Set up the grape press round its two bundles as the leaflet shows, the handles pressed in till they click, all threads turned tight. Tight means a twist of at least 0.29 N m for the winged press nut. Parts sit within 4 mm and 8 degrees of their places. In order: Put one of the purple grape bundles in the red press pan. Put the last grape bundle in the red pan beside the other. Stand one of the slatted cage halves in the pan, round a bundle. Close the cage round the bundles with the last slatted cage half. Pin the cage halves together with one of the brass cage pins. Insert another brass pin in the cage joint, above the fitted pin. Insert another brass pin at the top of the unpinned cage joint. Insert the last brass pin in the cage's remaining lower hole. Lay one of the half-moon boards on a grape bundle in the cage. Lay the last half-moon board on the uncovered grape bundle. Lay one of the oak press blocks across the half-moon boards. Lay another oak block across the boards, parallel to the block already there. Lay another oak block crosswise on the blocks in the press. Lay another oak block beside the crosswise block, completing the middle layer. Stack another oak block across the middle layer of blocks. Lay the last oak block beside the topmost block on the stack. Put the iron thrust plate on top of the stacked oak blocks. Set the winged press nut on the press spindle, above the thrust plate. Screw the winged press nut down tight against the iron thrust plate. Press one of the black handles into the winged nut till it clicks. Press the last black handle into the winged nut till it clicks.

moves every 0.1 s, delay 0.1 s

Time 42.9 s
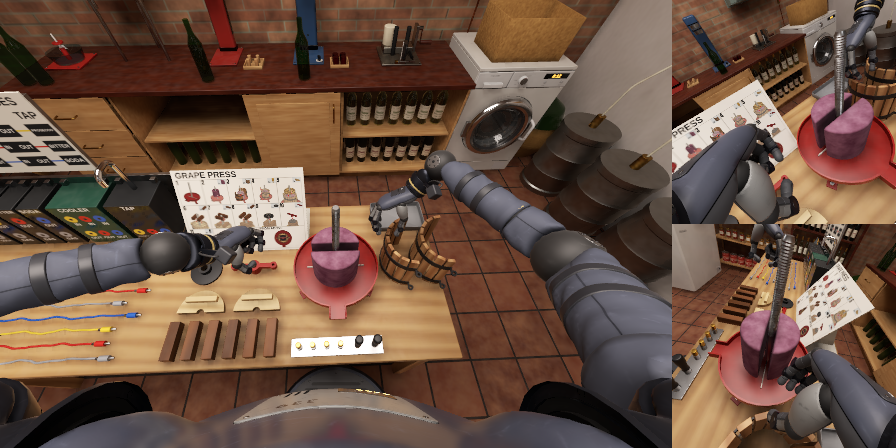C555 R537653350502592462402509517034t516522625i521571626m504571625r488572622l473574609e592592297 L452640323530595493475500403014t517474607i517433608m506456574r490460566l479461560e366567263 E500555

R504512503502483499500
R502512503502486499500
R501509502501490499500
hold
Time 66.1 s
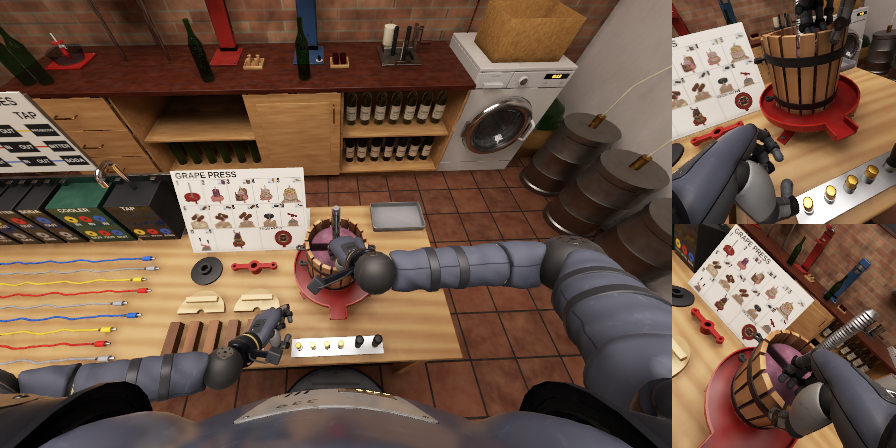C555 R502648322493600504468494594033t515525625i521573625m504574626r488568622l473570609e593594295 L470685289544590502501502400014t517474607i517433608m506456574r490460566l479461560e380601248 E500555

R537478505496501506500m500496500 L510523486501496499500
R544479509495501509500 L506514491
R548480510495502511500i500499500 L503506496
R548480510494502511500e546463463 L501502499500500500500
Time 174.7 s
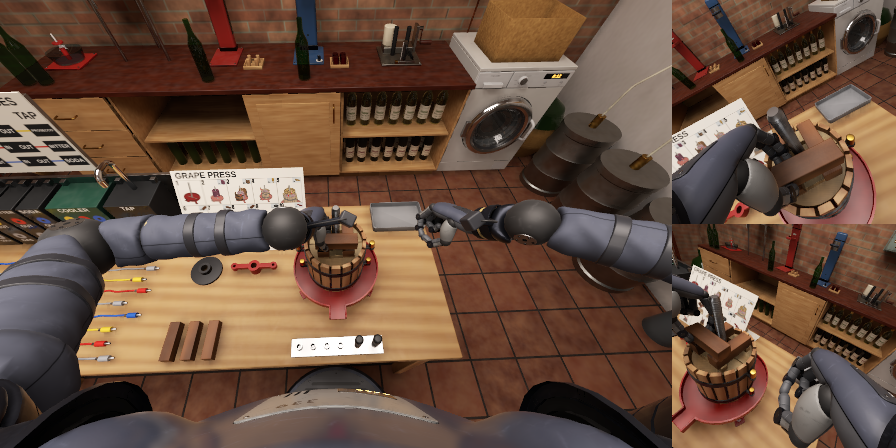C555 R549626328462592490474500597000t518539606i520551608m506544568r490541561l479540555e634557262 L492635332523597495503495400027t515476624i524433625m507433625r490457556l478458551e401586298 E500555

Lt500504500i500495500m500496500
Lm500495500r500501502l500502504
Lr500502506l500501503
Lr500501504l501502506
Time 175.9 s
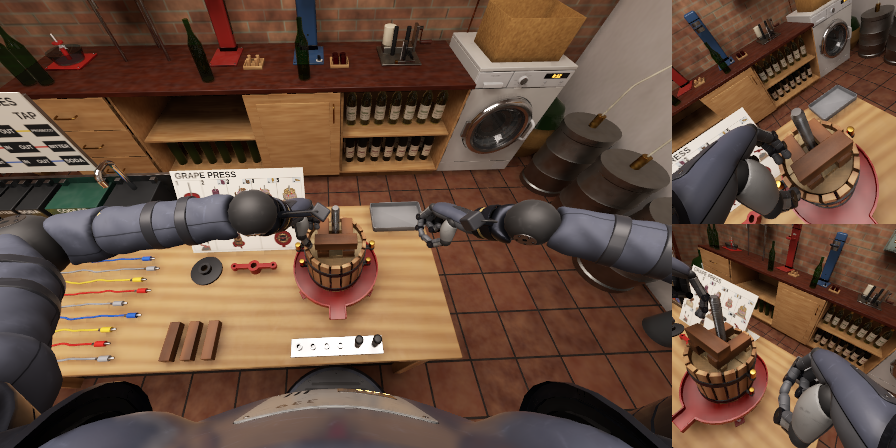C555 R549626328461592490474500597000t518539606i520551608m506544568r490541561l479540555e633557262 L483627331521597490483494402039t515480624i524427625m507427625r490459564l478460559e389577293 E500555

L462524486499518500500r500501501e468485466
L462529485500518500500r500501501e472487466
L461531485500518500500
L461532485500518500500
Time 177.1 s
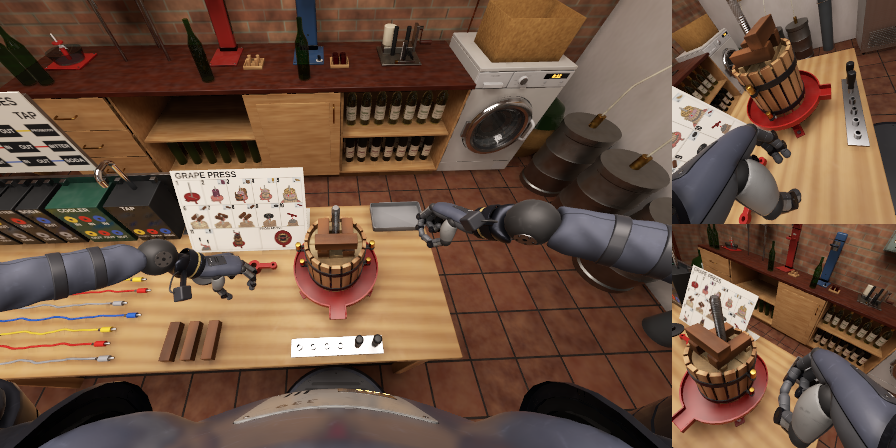C555 R549626328462592490474500597000t518539606i520551607m506544568r490541561l479540555e634557262 L434665310505597477416492446042t514482624i524425625m507425625r490460566l479460559e367568265 E500555

L469536479500519500500
L470535479500519500500
L471533481501518501500
L473530485501518501500
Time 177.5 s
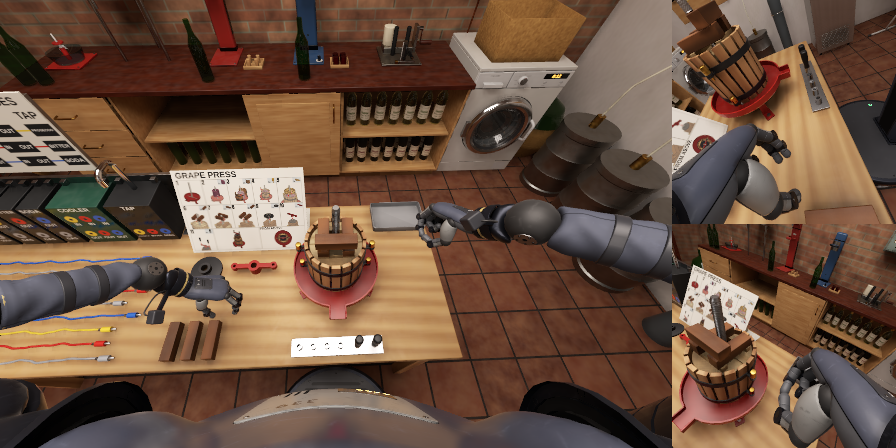C555 R549626328462592490474500597000t518539606i520551607m506544568r490541561l479540555e634557262 L420681301499597477405492471042t514482624i524425625m507425625r490460566l479460559e368575263 E500555

L476526489500517501500
L483519493500513501500
L489513496500508501500
L494506499500504500500
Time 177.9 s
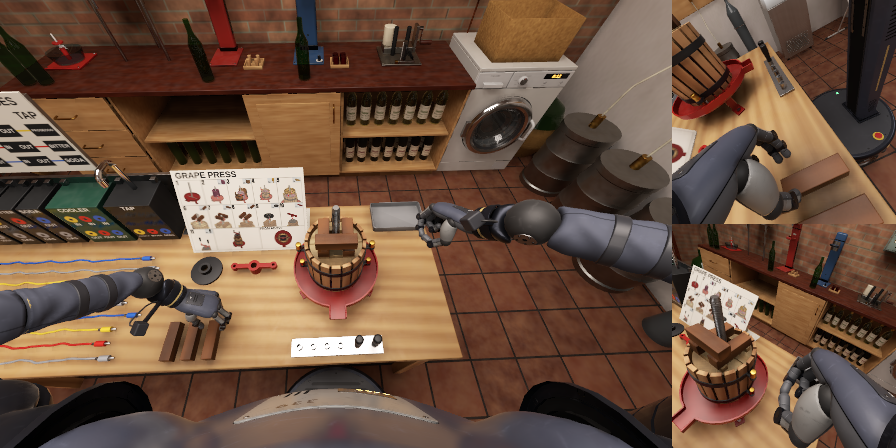C555 R549626328462592490474500597000t518539606i520551607m506544568r490541561l479540555e634557262 L409692295492597478401491494042t514482624i524425625m507425625r490460566l479460559e371581264 E500555

hold
hold
hold
L501504500500500501500e502500504
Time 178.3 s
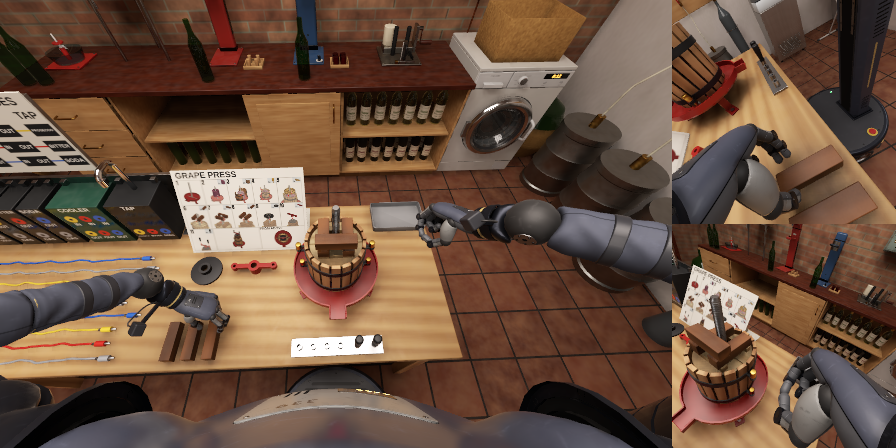C555 R549626328462592490474500597000t518539606i520551607m506544568r490541561l479540555e634557262 L408694295492597479400491498042t514482624i524425625m507425625r490460566l479460559e372583264 E500555

L501508500e504503505
L501513500e506508505
L501516500t501496500i500503500m500504500
L500514500t501495500i500504500m500505500
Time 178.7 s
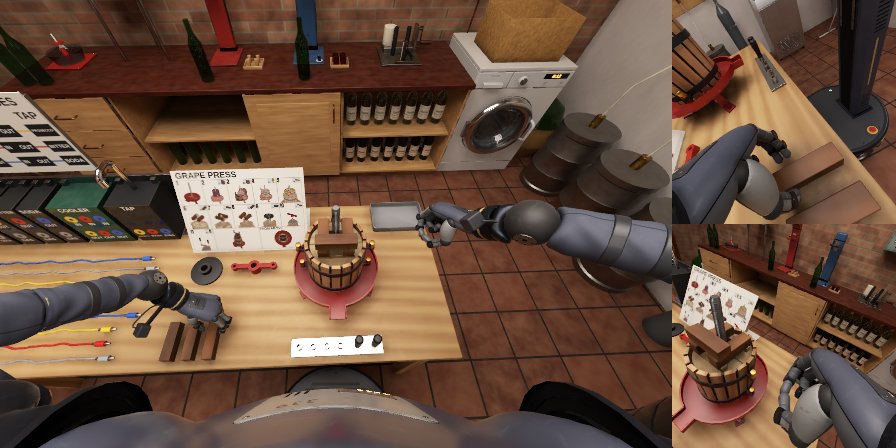C555 R549627328462592490474500597000t518539606i520551607m506544568r490541561l479540555e634557262 L408698295491597479400490498042t514482624i524425625m507425625r490460566l479460559e374584266 E500555

L500510500m500505500
L500505500t500496500i500504500m500505500
Lt500496500i500504500m500505500
Lm500505500
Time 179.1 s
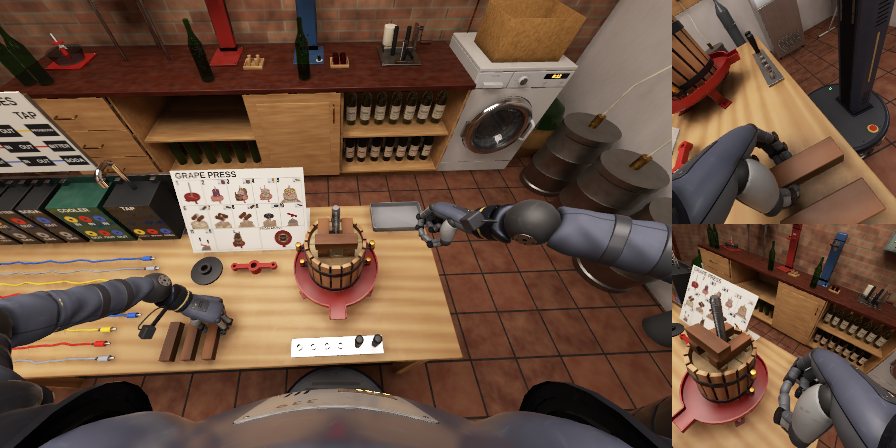C555 R549626328462592490474500597000t518539606i520551607m506544568r490541561l479540555e634557262 L408702295491597479400490498031t515477624i524430625m507432625r490460566l479460559e376588267 E500555

Lt500501500i500504500m500502500
Lm500500499
Li500504501
Lt500499500i500499500m500501500
Lt500492498i500502499m500504499r500500499
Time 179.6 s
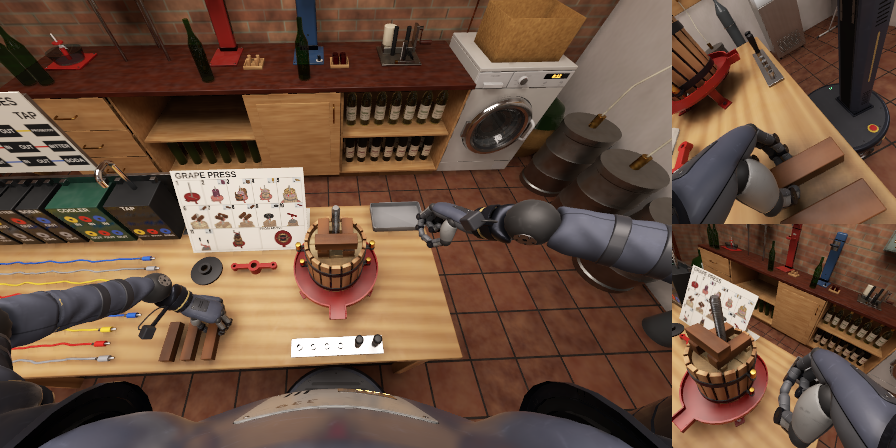C555 R549626328462592490474500597000t518539606i520551607m506544568r490541561l479540555e634557262 L408702295491597479401490498029t515478624i524434625m507433625r490460566l479460559e376588267 E500555

L500499500t501485497i499505498m499507498r500500497l500500497
L501494502t501482496i499508498m499508497
L503487505500499500500m499509497r500500497
L507476511500497500500i499509498r500500497l501499498
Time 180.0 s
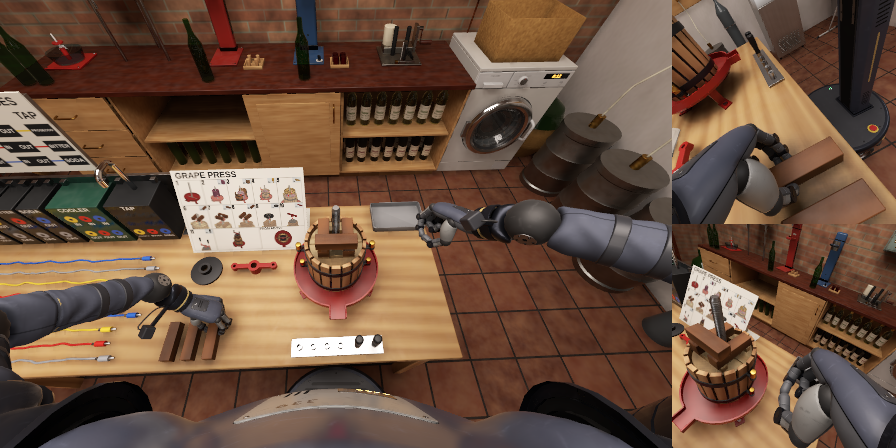C555 R549626328462592490474500597000t518539606i520551607m506544568r490541561l479540555e634557262 L408701295491597479401490498026t515475624i524434625m506434625r490460563l479460557e376587267 E500555

L512466518500494500500l501499498
L517462524500489500500m500509497r500500497l500499498
L521461527500484499500
L523461529500482499500r500499497l500500498e494480504
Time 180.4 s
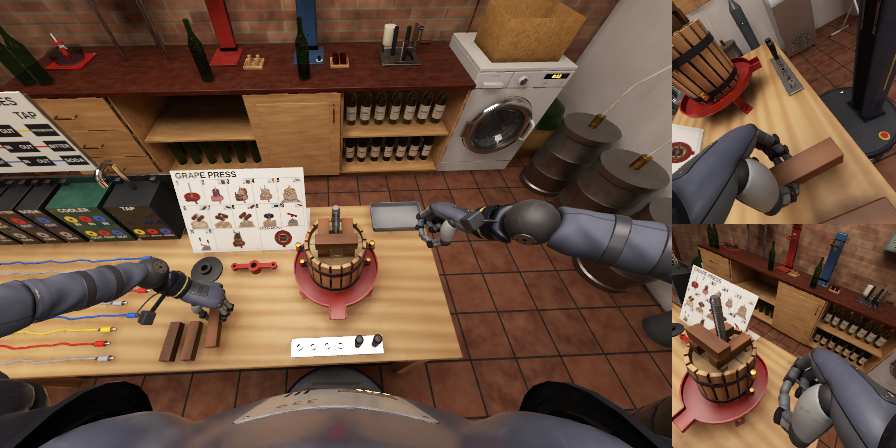C555 R549626328462592490474500597000t518539606i520551607m506544568r490541561l479540555e634557262 L413688303493597478401490488025t515475624i524435625m506435625r490460560l479459554e372580267 E500555

L524462530499481499500
L524463531499481499500l500499498
L525463530500481499500r499499498
L524463529500481499500
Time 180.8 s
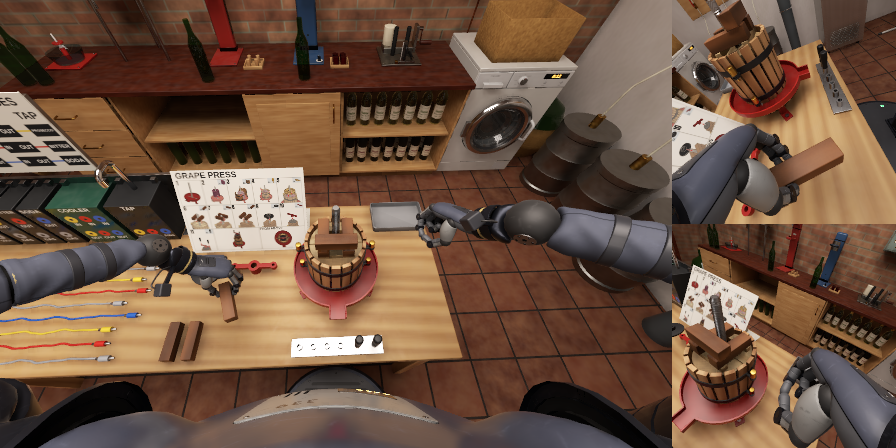C555 R549627328462592490474500597000t518539606i520551607m506544568r490541561l479540555e634557262 L423673314499597477407491465025t515475624i524435625m506435625r490459558l479459553e370572268 E500555

L524463529499481499500
L524463529499481499500r500498499l500500499e503485514
L526463530500481499500
L528465529500481499500
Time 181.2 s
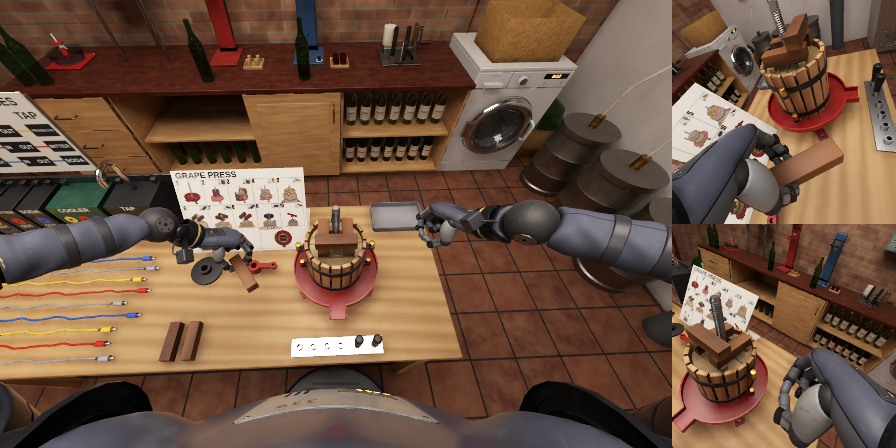C555 R549627328462592490474500597000t518539606i520551607m506544568r490541561l479540555e634557262 L435655329508597477423492437025t515475624i524435625m506435625r490458556l478458551e370566272 E500555

L531468527500482499500
L534470525500481499500
L538473524500481499500
L542476523500481499500
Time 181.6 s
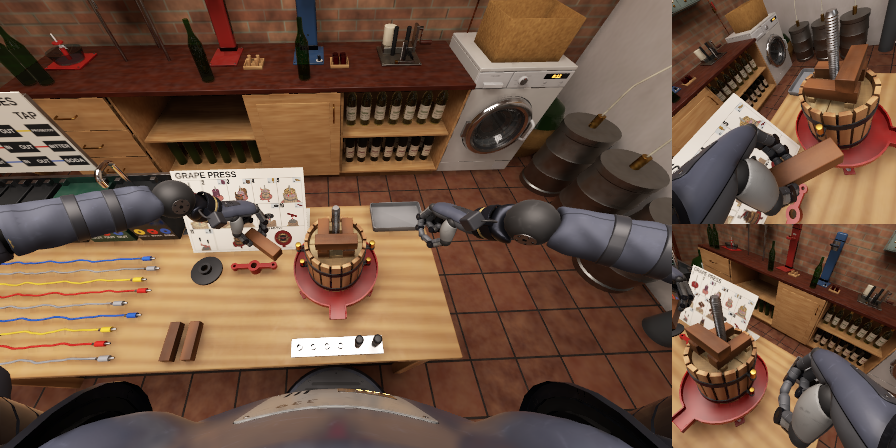C555 R549626328462592490474500597000t518539606i520551607m506544568r490541561l479540555e634557262 L448641341515597481443492418025t515475624i524435625m506435625r490457555l478458551e373561280 E500555

L544478522500481499500
L547481520500482499500e527504531
L548484517500482499500e531504532
L546489511500482499500e533508529
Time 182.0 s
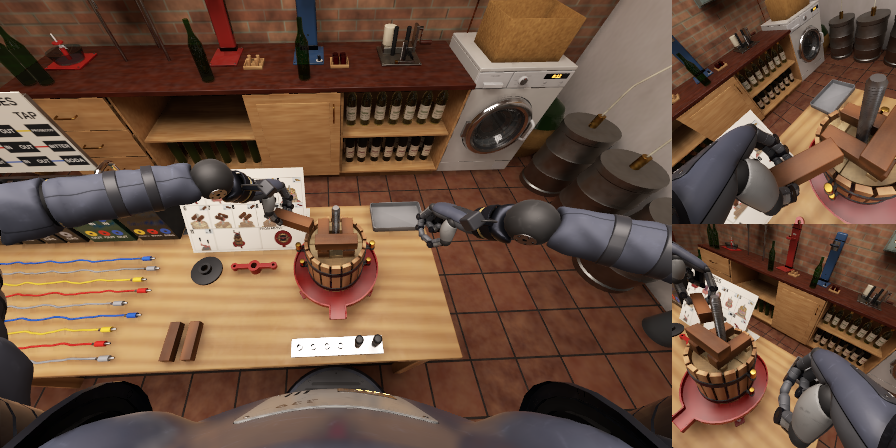C555 R549626328462592490474500597000t518539606i520551607m506544568r490541561l479540555e634557262 L468631350520597486467493406025t515475624i524435625m506435625r490457555l478458551e383562293 E500555

L543494504500482499500e533511525
L536502494501484499500e528513518
L528507487501487499500
L518509487500490499500
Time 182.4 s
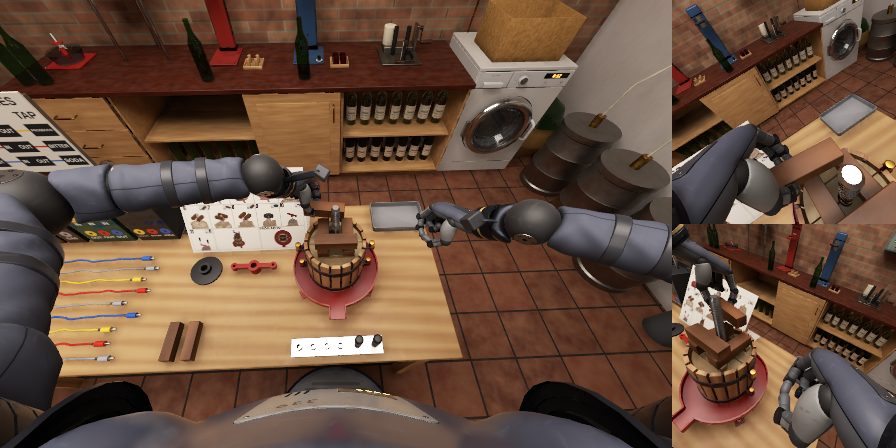C555 R549626328462592490474500597000t518539606i520551607m506544568r490541561l479540555e633557262 L486629353524597492492494401025t515475624i524435625m506435625r490457555l478458551e397566304 E500555

L511508489500494500500
L505504494500497500500
L501501498
hold
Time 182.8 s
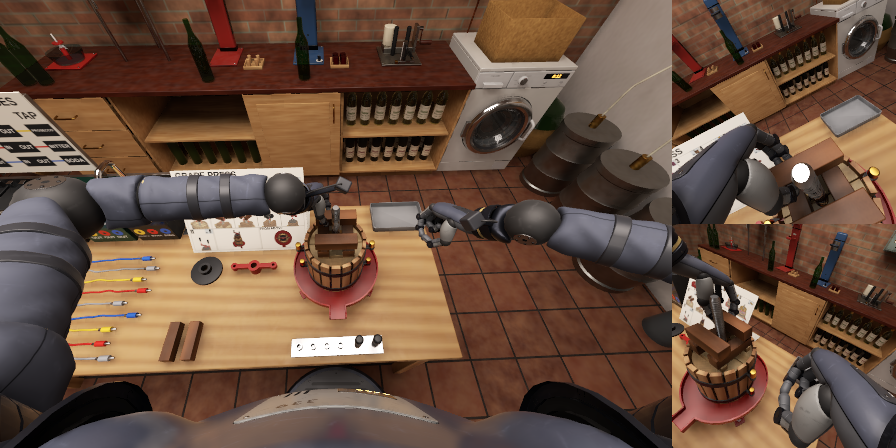C555 R549626328462592490474500597000t518539606i520551607m506544568r490541561l479540555e634557262 L492632348526597495503494400025t515475624i524435625m506435625r490457555l478458551e403571306 E500555

hold
L500502500
L499505500499501499500
L499506500499502499500
L498505500499502499500t500488497i499506498m500506498
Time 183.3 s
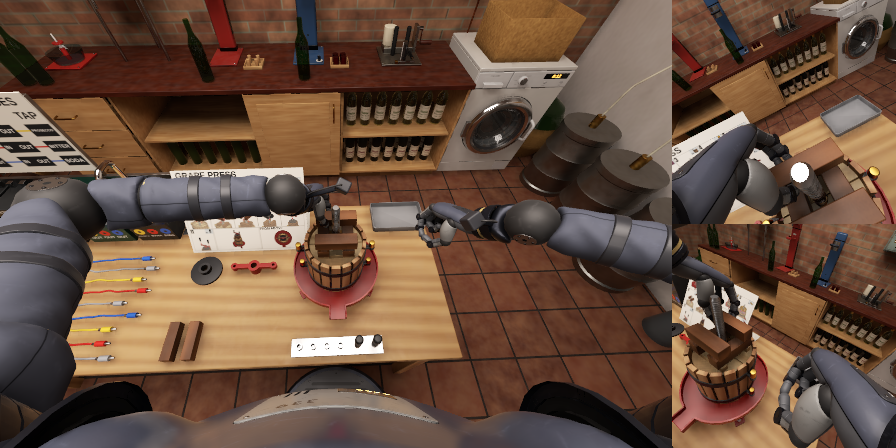C555 R549626328462592490474500597000t518539606i520551607m506544568r490541561l479540555e634557262 L492633348526596494502493400025t515475624i524435625m506435625r490457555l478458551e402572306 E500555

L499505500t500496499i500502499m500502499
L500505500t500501500i500499500m500499500
L500503500t500502500i500498500m500498500
Lt500503500i500496500m500497500
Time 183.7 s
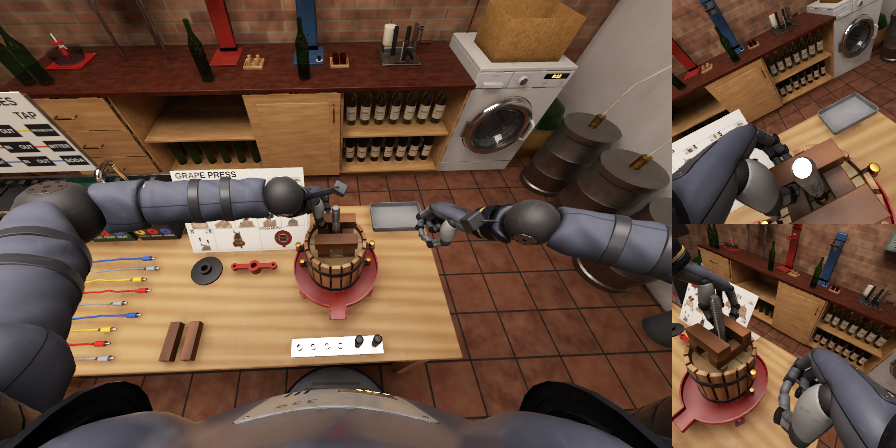C555 R549626328462592490474500597000t518539606i520551607m506544568r490541561l479540555e634557262 L492635349527596493500492400027t515476624i524434625m506434625r490457555l478458551e402573305 E500555

Lt500504500i500496500m500496500
Li500495500m500495500r500502504l501502504
Lt500501500m500496500l500501503
Lr500502507l501502506
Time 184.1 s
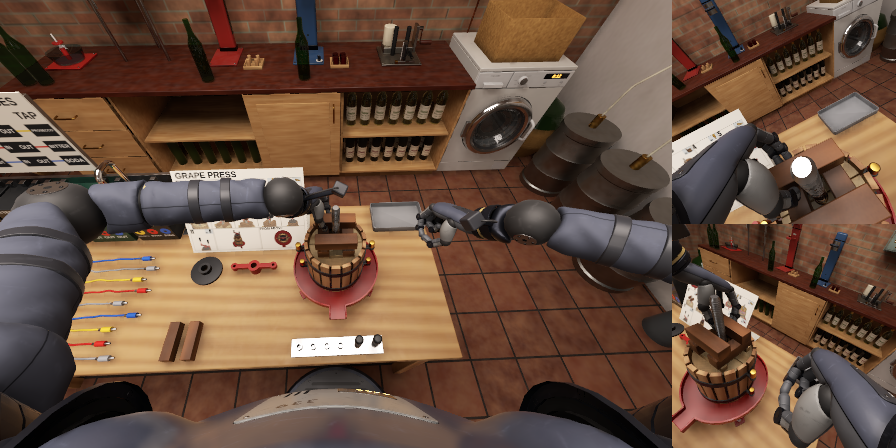C555 R549626328462592490474500597000t518539606i520551607m506544568r490541561l479540555e634557262 L492635349527596493500492400035t515480624i524430625m506430625r490457556l478458551e402573305 E500555

L500499499i500499500r500500504l500501503
L499494500r500500504l500500503
L497487500500502500500l500500502
L490479498500505500500r500500502
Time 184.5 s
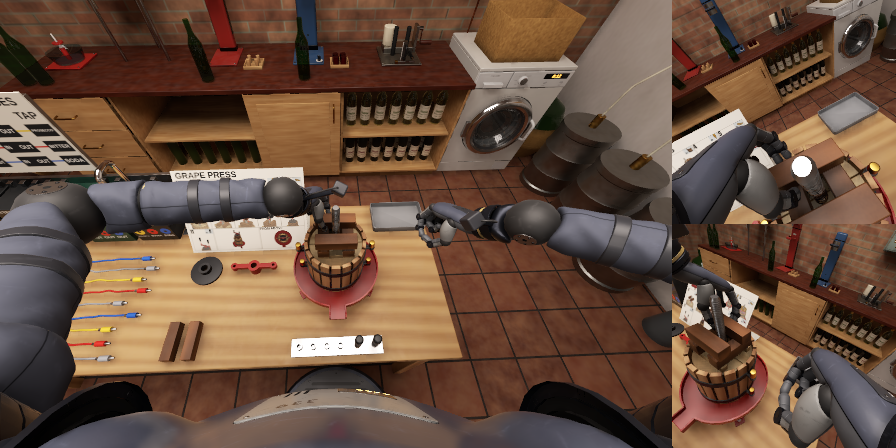C555 R549626328462592490474500597000t518539606i520551607m506544568r490541561l479540555e634557262 L492634349527596493500492400038t515480624i524427625m506427625r490459563l478461557e402572305 E500555

L483476495500508500500t500502500i500498500m500498500r500500502e478478492
L473485489500512500500l501500501
L464500483500515500500m500498500r500501501
L459513480500516501500
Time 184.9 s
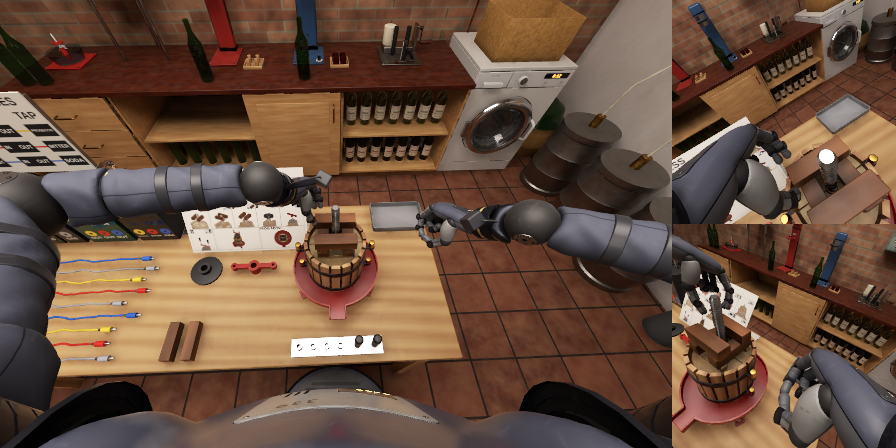C555 R549626328461592490474500597000t518539606i520551607m506544568r490541561l479540555e633557262 L486626347526596491491493401040t515481624i524426625m506426625r490459565l478461558e393565301 E500555

L458521478500517501500
L458524477500518500500
L459525477500517500500e474491468
L459526478500517501500
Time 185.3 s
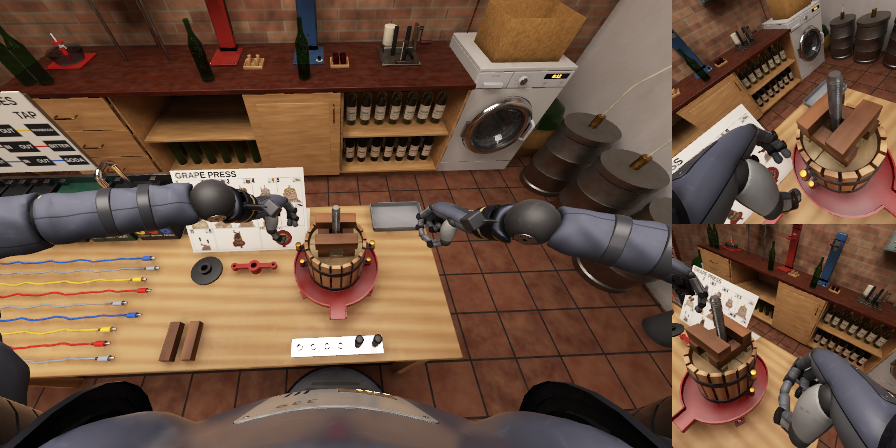C555 R549626328462592490474500597000t518539606i520551607m506544568r490541561l479540555e634557262 L469633338522596485467493406042t515482624i524425625m506425625r490460566l479461559e378563286 E500555

L460526478500518501500
L460527478500518501500
L460528478500518501500
L461529478500518501500
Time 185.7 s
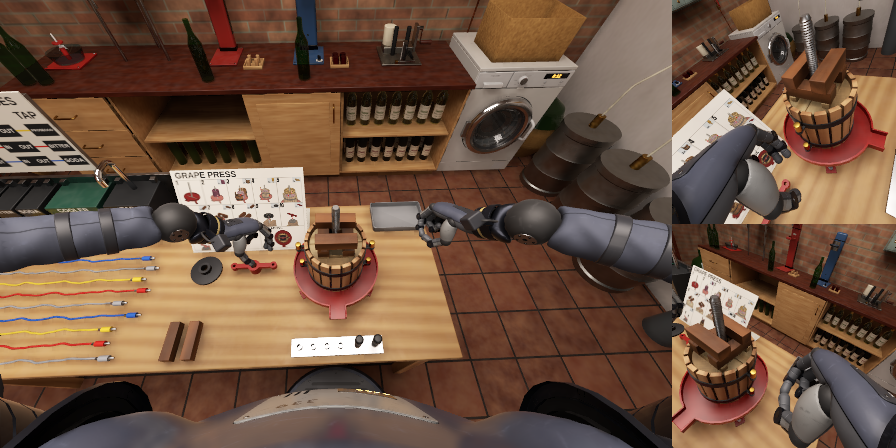C555 R549626328461592490474500597000t518539606i520551607m506544568r490541561l479540555e634557262 L448646327515597479441492420042t515482624i524425625m506425625r490460566l479461559e370559275 E500555

L462530478500518501500
L463531477500518501500
L464532478501519501500
L464533478501519501500
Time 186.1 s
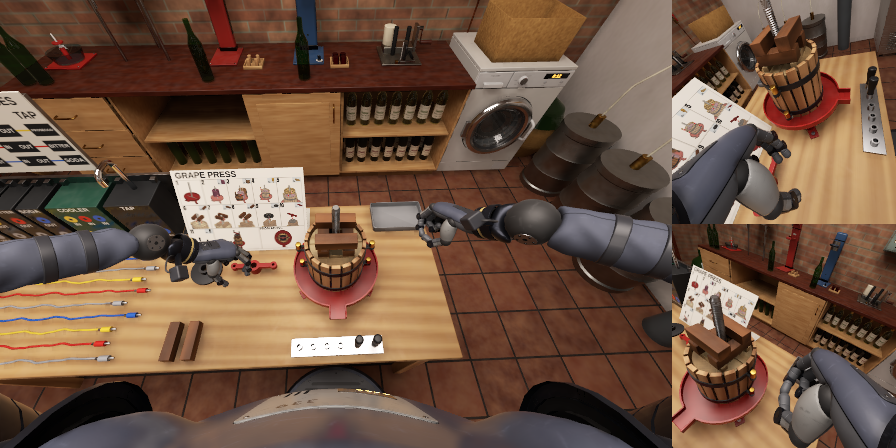C555 R549626328462592490474500597000t518539606i520551607m506544568r490541561l479540555e634557262 L431659317508597476422491438042t515482624i524425625m506425625r490460566l479461559e367562267 E500555

L464533478501518501500
L465533478501518500500
L465534479500519500500
L465534479500519501500
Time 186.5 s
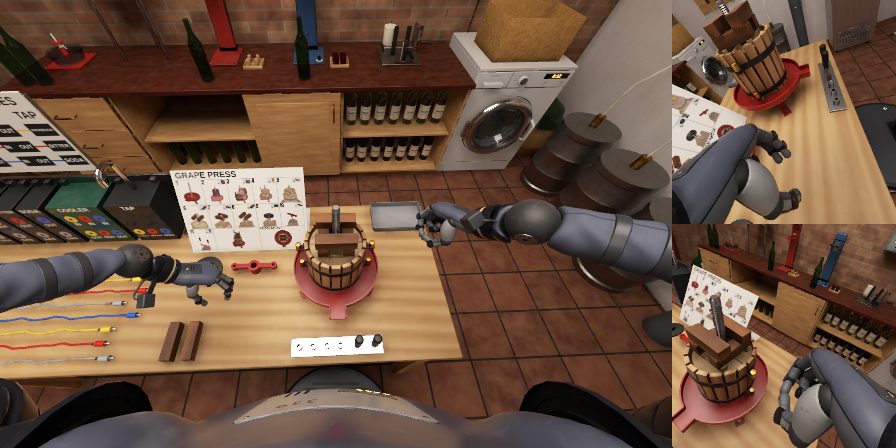C555 R549626328462592490474500597000t518539606i520551607m506544568r490541561l479540555e634557262 L415673307501597476408492461042t515482624i524425625m506425625r490460566l479461559e367568263 E500555

L466533479501518501500e506514503
L468531480501517501500e507515505
L471528482501515501500e507516503
L480520487501511501500e506513503
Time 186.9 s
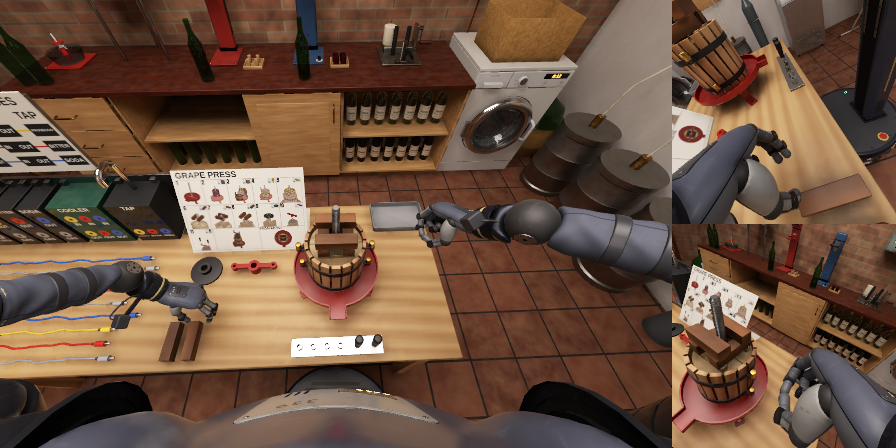C555 R549626328462592490474500597000t518539606i520551607m506544568r490541561l479540555e634557262 L400688298494597477401491487042t515482624i524425625m506425625r490460566l479461559e370576265 E500555

L488511492500507501500
L494505496
hold
hold
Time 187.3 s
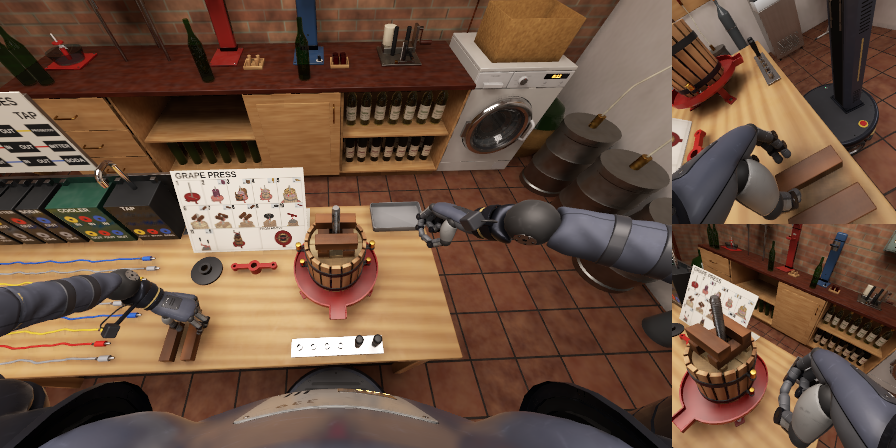C555 R549626328462592490474500597000t518539606i520551607m506544568r490541561l479540555e634557262 L393694294491597479400491498042t515482624i524425625m506425625r490460566l479461559e371580265 E500555

hold
hold
L501504501
L501508501
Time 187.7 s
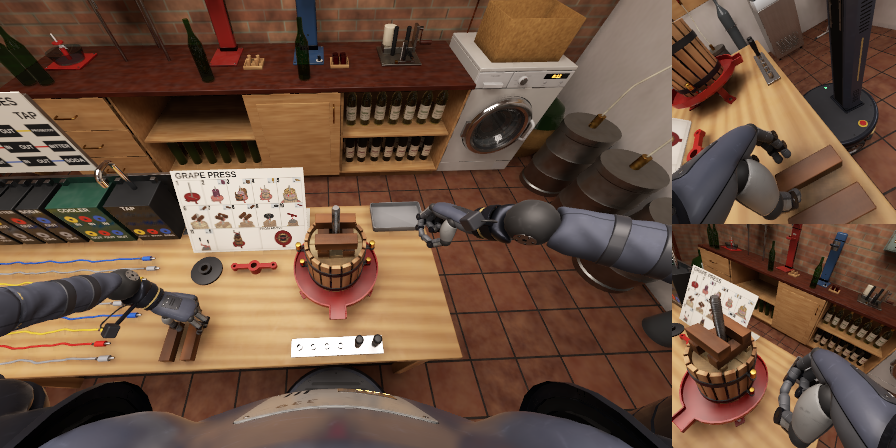C555 R549626328462592490474500597000t518539606i520551607m506544568r490541561l479540555e634557262 L393694294491597479400490498042t515482624i524425625m506425625r490460566l479461559e371580265 E500555

L501513501
L500516500t500495500i500504500m500504500
L501514500m500505500
L500509500501500500500t500495500i500505500m500505500
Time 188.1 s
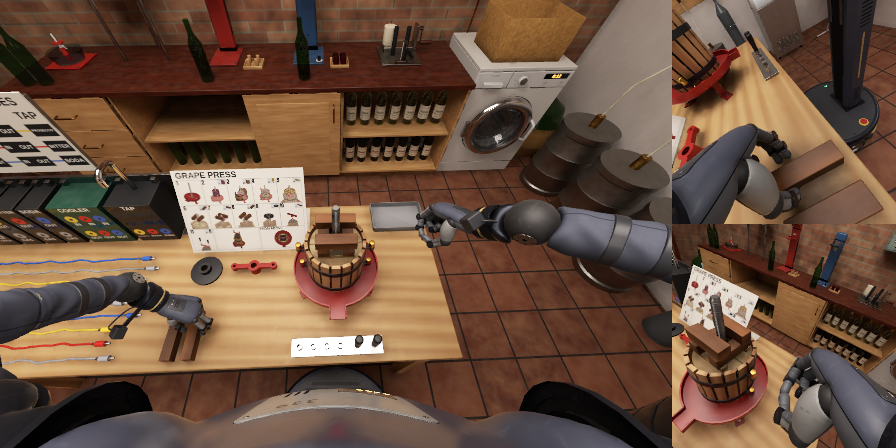C555 R549626328462592490474500597000t518539606i520551607m506544568r490541561l479540555e634557262 L394700295491597478400490498038t515479624i524427625m506427625r490460566l479461559e374585267 E500555

L500505500t500496500i500505500m500505500
Lt500496500i500504500m500505500
Lt500496500i500505500m500505500
Lt500501500i500505500m499500500
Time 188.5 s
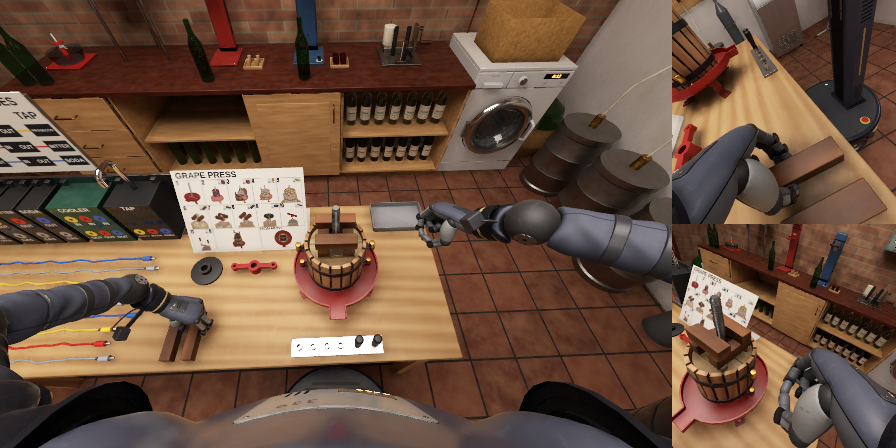C555 R549626328462592490474500597000t518539606i520551607m506544568r490541561l479540555e634557262 L394702295491597479400491498028t515476624i524432625m506432625r490460566l479461559e376587267 E500555

Lt500497499i500501499m500502499
Lt501490498i499503499m500504498r500500498l500500499
L500499500t502482496i499505499m500507498r500500497l500500497
L502494502t502482495i499507498m500508497r500500497
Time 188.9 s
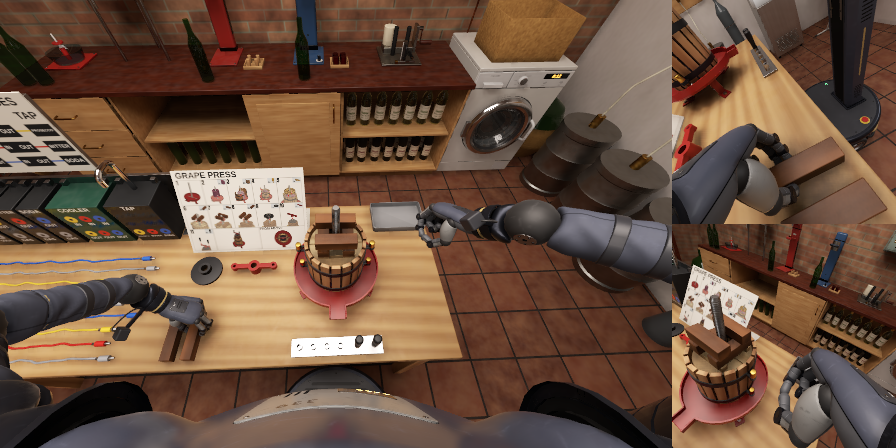C555 R549626328462592490474500597000t518539606i520551607m506544568r490541561l479540555e634557262 L394702295491597479400490498027t515475624i524433625m506433625r490460565l479461558e376587267 E500555

L505487504i499509498m500509497r500500497l501500497
L510476509t501484496m500510497r500500497
L515467513m499510497r500500497l501499498
L521461518r500500497l500500498e491475504
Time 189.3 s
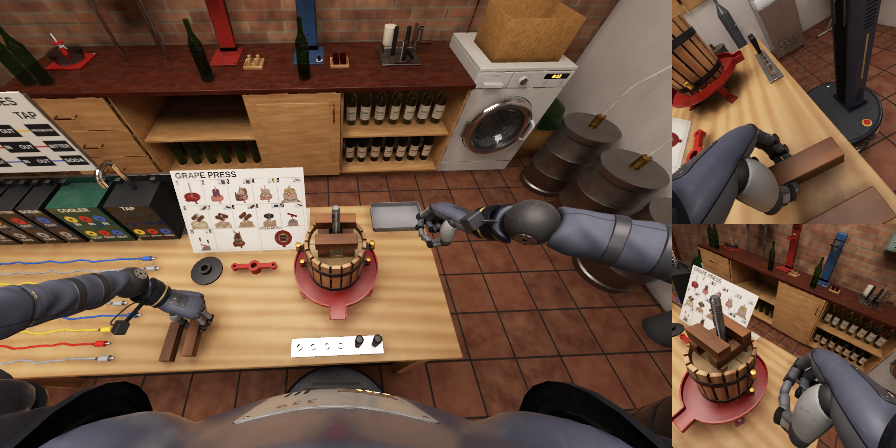C555 R549626328462592490474500597000t518539606i520551607m506544568r490541561l479540555e634557262 L397694298491597480400490498025t515474624i524434626m507433625r490460561l479461555e373582267 E500555

L527460520499500499500e494477507
L531462522r500499497l500500498e498483510
L533465523
L535467524499500499500
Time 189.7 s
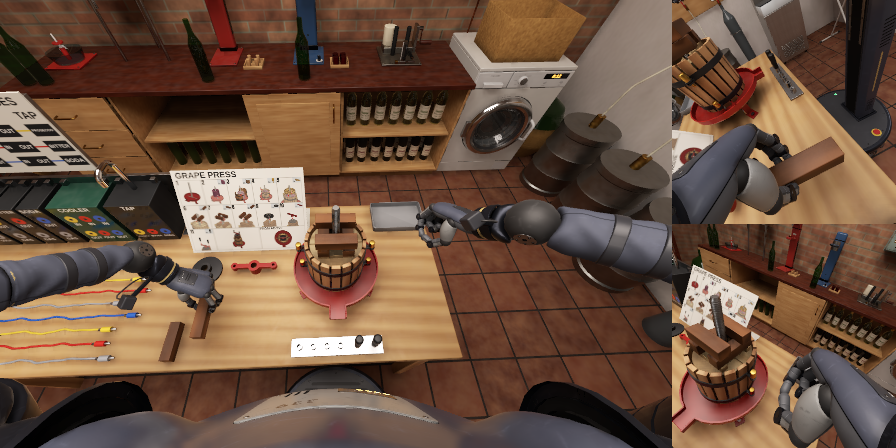C555 R549626328462592490474500597000t518539606i520551607m506544568r490541561l479540555e634558262 L409678307491597479400491498025t515474624i524434626m506434625r490460558l479460552e370573269 E500555

L536468524t501482495r499499499l500499499
L536468525
L536468525499499499500
L537468524r500498499l500499499e510492521
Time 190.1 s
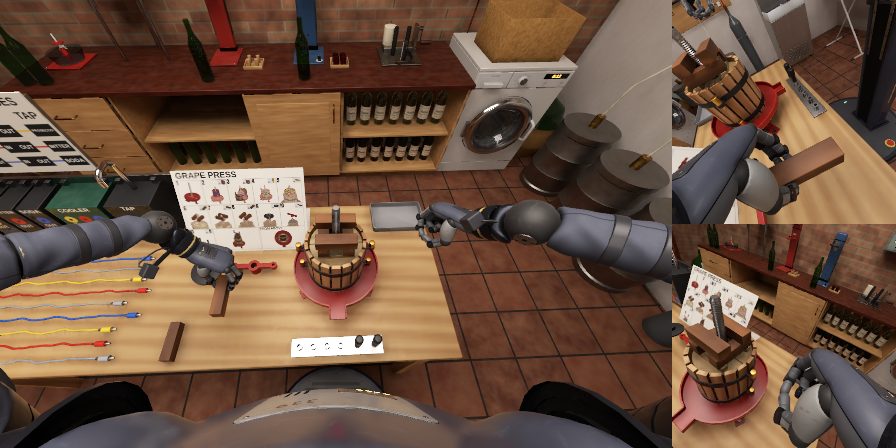C555 R549627328462592490474500597000t518539606i520551607m506544568r490541561l479540555e634557262 L425663317492597478400492498025t515474624i524434626m506434625r490459557l478459551e372569275 E500555

L537468524e512491523
L537469524e514491524
L538469523499500499500e516493524
L539470522e519492526
